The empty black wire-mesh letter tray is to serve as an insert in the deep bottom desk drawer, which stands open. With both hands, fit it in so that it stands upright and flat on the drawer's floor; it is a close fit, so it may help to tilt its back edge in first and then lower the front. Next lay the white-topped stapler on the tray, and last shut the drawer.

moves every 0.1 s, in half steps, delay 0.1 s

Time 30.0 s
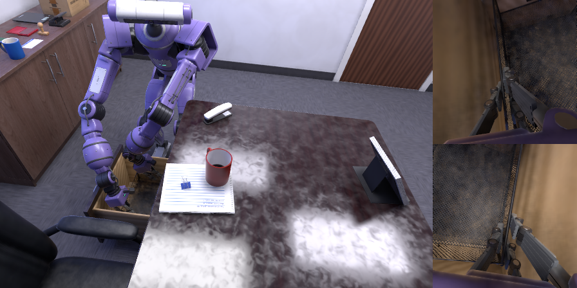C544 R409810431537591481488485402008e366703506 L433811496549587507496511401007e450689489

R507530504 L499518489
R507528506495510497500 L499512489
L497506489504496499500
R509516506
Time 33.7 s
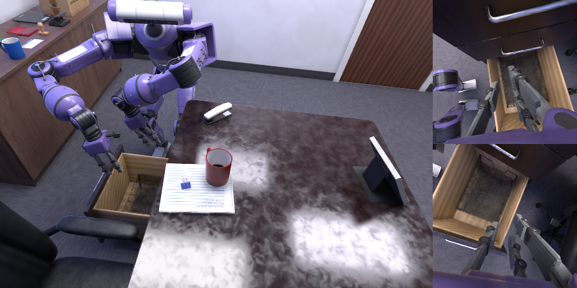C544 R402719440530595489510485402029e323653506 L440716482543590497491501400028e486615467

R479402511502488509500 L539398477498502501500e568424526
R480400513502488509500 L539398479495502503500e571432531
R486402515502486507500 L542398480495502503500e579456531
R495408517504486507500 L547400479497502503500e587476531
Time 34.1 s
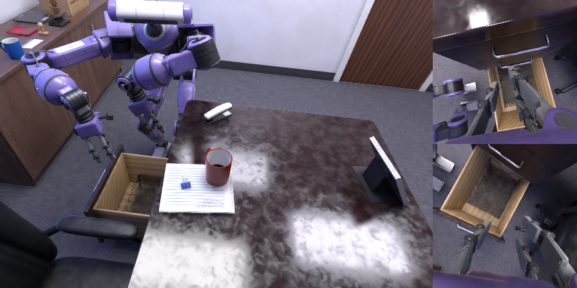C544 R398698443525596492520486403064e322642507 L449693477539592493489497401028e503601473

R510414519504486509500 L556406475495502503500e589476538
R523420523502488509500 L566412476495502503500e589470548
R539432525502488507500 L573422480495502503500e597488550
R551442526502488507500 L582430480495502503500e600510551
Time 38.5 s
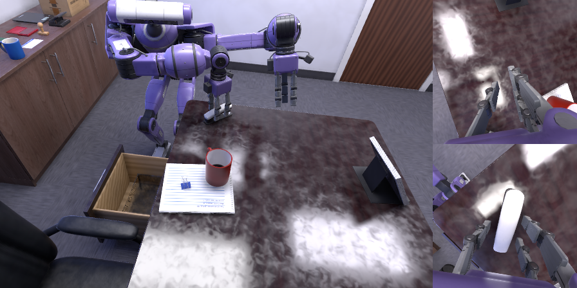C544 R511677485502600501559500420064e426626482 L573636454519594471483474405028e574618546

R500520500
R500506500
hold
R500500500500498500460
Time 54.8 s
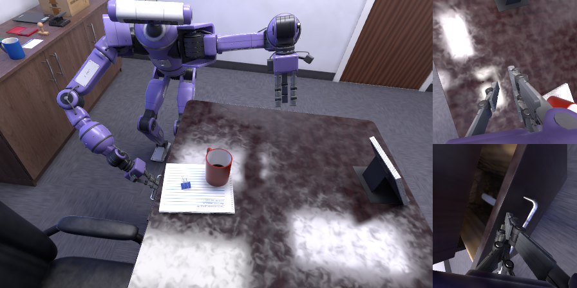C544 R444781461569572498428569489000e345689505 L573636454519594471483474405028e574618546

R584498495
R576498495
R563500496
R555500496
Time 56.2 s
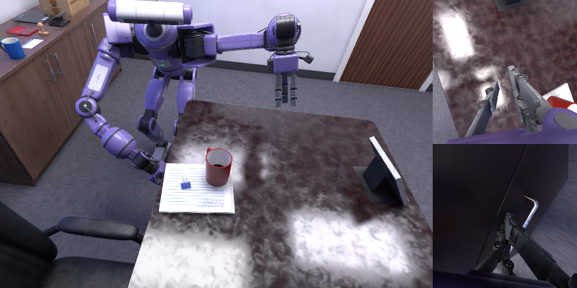C544 R469781459570572499429569488000e365692496 L573636454519594471483474405028e574618546

R498502499
hold
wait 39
R477492502
R455482505
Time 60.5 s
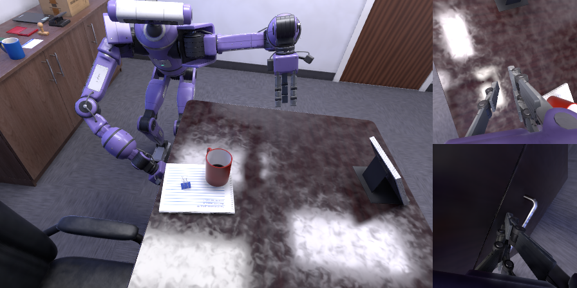C544 R469781459570572499429569488000e363691497 L573636454518594471483474405028e574618546

R443478506
R445480506500500500540 L500500500
R441480505500500500540
R438478507501498498540
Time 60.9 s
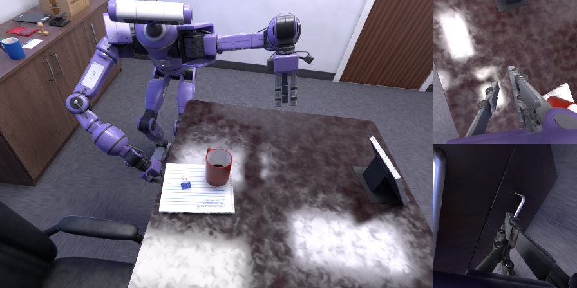C544 R457776460569572498428569488000e351687499 L573636454518594471483474405028e574618546

R434476508501498498540
R432476507500500500540e445472521
R430474507502500501540
R432476507502500501534
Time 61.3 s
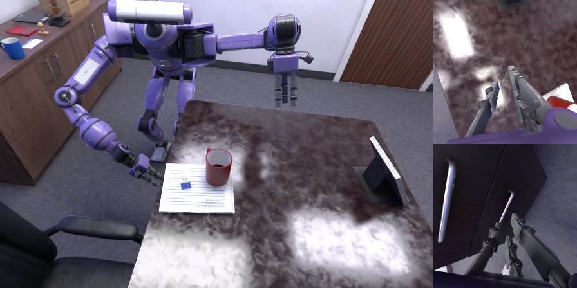C544 R442771462569572498428569488037e338681504 L573636454518594471483474405028e574617546

R457486505
R487496503
R500500500
hold
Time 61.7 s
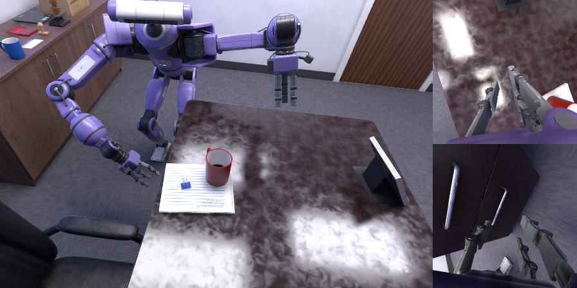C544 R434768463569572499428569489060e334679507 L573636454518594471483474405028e574617546

hold
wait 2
R502500499
hold
hold
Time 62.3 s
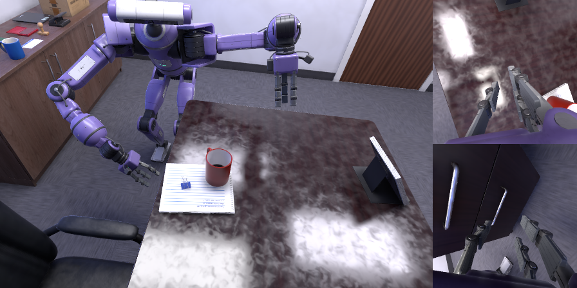C544 R434768463569572499428569489060e334679507 L573636454519594471483474405028e574617546

R500500500
hold
hold
hold
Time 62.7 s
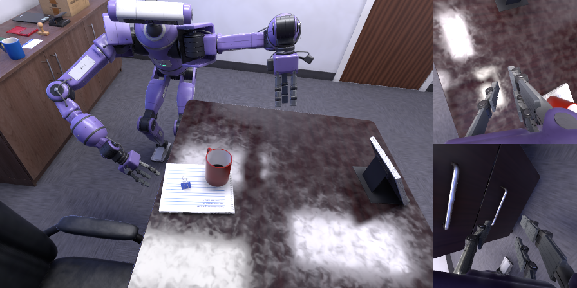C544 R434768463569572499428569489060e335679507 L573636454519594471483474405028e574617546

hold
hold
hold
hold
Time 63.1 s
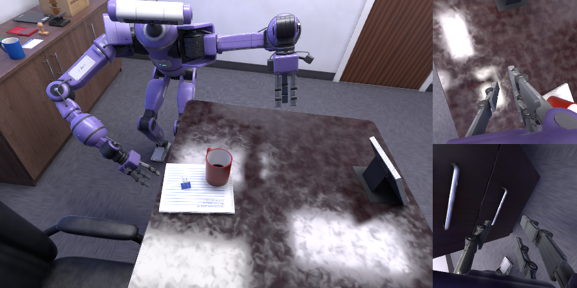C544 R434768463569572499428569489060e334679507 L573636454519594471483474405028e574617546

done
